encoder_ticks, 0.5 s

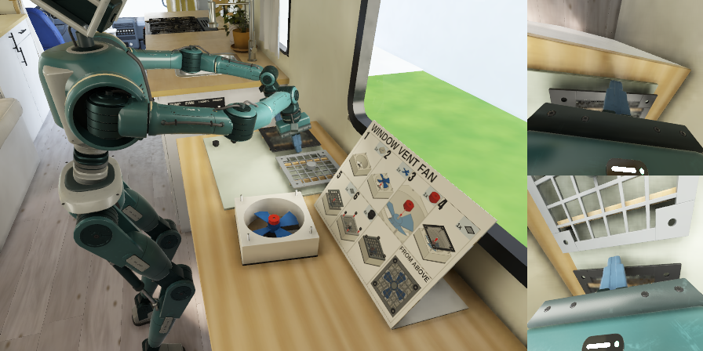R joints 78 7 -85 50 -113 77 -39, 631 -68 894, 23 -5 -97, -97 10 -23, 0. L joints 81 16 -91 50 78 -70 -60, 653 140 893, 23 -1 -97, 97 -11 23, 0. Torso joints 417. Base. Camera 89 -1067 1543, 31 77 -56, 93 -38 0
2933,2130,1078,2620,767,2926,1604,0,2966,2226,1010,2611,2940,1251,1362,0,417,0,0,2048

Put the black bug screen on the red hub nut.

2962,2183,1090,2743,783,2976,1650,0,2999,2274,1022,2745,2934,1205,1448,0,417,0,0,2048
